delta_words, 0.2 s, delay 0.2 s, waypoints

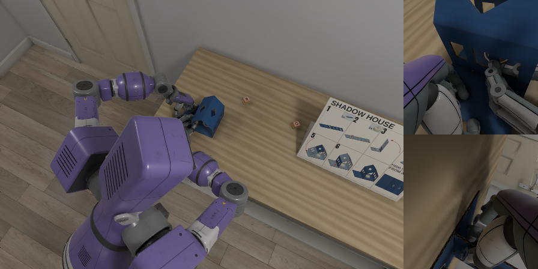R -71 1135 589, 64 33 69, -76 14 64, 0, tips 15 37 124, 22 51 125, 4 51 123, -12 48 121. L -113 1156 633, -7 93 -35, -89 -22 -41, 19, tips 17 -23 106, 17 -71 108, 6 -44 74, -10 -40 66. Base. Camera 1160, -3 91 42, 100 3 0

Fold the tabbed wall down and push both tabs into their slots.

R right 1 down 4 away 2 tipaway 0t501516494i499489496m500498499r500496498 L left 5 down 13 near 2 tipnear 1 tipleft 2 open 6t500500500i497490505m500500500r500500500 B500500500
